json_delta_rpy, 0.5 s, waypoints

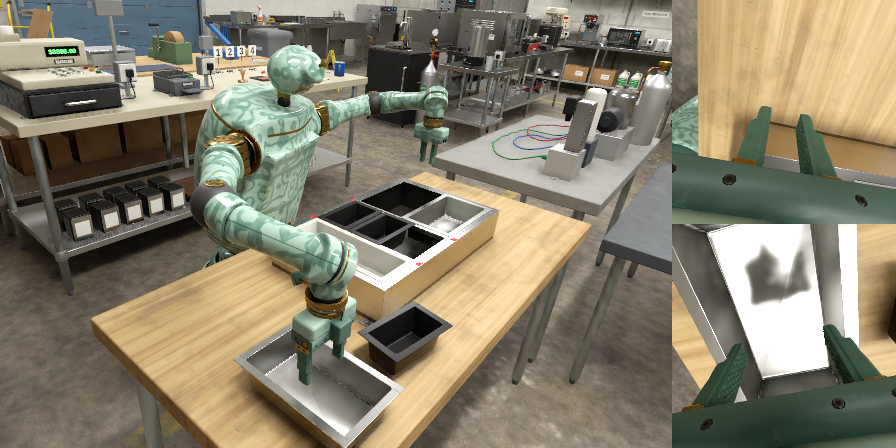R 570 -591 851, 0 -1 -100, 28 96 -1, 76. L 493 426 918, 0 0 -100, 96 -29 0, 27. Base. Camera 809 -1149 1431, -34 83 -45, 91 41 6

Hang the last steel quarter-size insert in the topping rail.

{"right": {"position": {"x": -8.1, "y": -1.5, "z": -50.0}, "rotation": {"roll": -0.2, "pitch": -0.2, "yaw": 0.3}}, "left": {"position": {"x": -0.2, "y": -0.5, "z": -0.3}, "rotation": {"roll": -0.1, "pitch": 0.3, "yaw": 0.0}}, "base": {"forward": -0.1, "left": 0.1, "turn_left": 0.0}}
